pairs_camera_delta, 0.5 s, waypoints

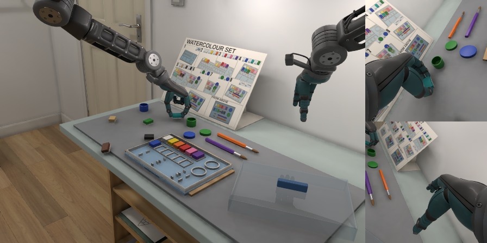R 329 -33 904, -3 92 40, 19 -39 90, 96, tips 15 -12 123, 21 106 124, 4 106 125, -13 107 122. L -21 -30 1225, -3 91 41, -99 2 -13, 27, tips 15 -25 124, 24 -68 125, 7 -68 125, -10 -40 62. Base. Camera 507, 3 -91 -41

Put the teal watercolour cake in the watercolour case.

R: position x=+0 y=+0 z=+0 | L: position x=-16 y=+12 z=-93 rotation rx=+0.1 ry=-11.6 rz=-5.0 grip=-15 thumb thumb_x=+1 thumb_y=-14 thumb_z=-3 index index_x=-1 index_y=+7 index_z=-2 middle middle_x=+0 middle_y=+6 middle_z=-2 ring ring_x=+0 ring_y=-1 ring_z=-4 | base forward=+0 left=+0 turn_left=+0.0
